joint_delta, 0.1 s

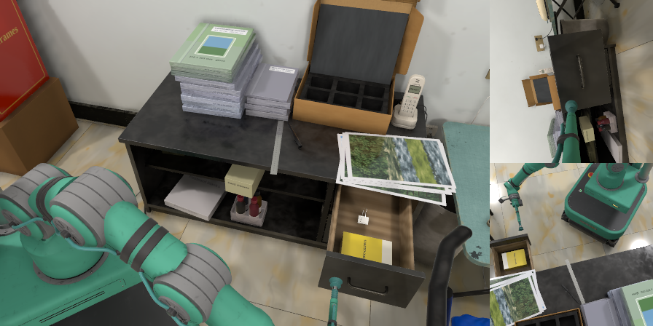R joints 59 63 40 40 37 115 -92, 596 -319 116, 70 71 -10, -8 -7 -99, 40. Torso joints 124. Camera 180 -613 994, 34 62 -71, 87 -49 -1

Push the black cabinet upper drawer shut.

R491545490476517535471500
